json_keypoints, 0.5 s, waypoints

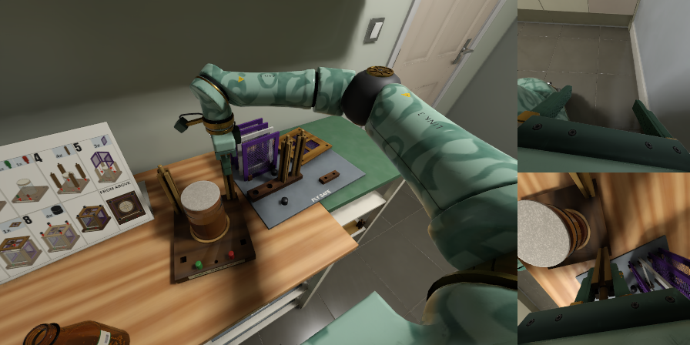R 545 -135 986, 0 0 -100, 99 -16 0, 26. L -97 336 468, -71 -1 -71, 12 98 -13, 110. Base. Head -27 44. Camera 149 -37 1351, 64 -32 -70, -45 -89 0
{"right": {"points": [545.0, -134.8, 1105.7, 522.5, -131.2, 985.7, 567.5, -138.6, 985.7]}, "left": {"points": [-12.2, 337.0, 552.6, -89.5, 400.3, 459.6, -104.9, 272.3, 476.2]}, "base": [0.0, 0.0, 0.000], "head": [-0.465, 0.773]}

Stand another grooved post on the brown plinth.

{"right": {"points": [545.5, -134.6, 1097.5, 527.8, -131.8, 977.5, 562.8, -137.5, 977.5]}, "left": {"points": [-12.0, 337.0, 552.5, -89.4, 400.2, 459.5, -104.8, 272.2, 476.2]}}
